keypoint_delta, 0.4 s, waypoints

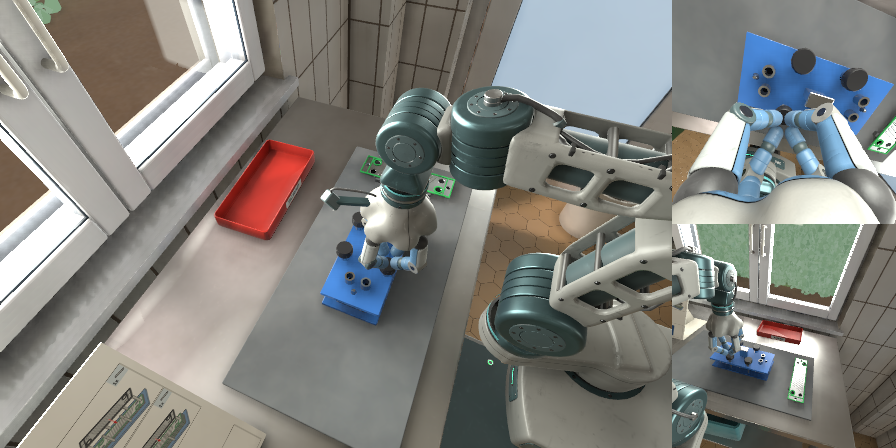R 82 526 314, 0 100 0, 78 0 63, 12, tips 0 -16 156, 15 0 155, 0 15 155, -15 0 156. Base. Camera 1570, -1 81 59, 100 2 0

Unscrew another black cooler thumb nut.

R499512500489500529515500471t500497501i504500502m500504502r496500502 B500500500
